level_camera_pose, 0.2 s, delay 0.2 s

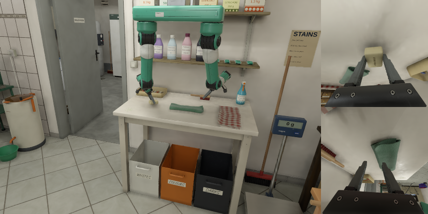R 383 545 1642, -49 81 32, -55 0 -83, 46. L -53 623 1709, 40 90 18, -40 0 92, 47. Base. Camera 666, 1 37 93, 100 -2 0
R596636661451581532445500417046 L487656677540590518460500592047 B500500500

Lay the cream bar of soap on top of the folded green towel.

L487652677541590517461500592029
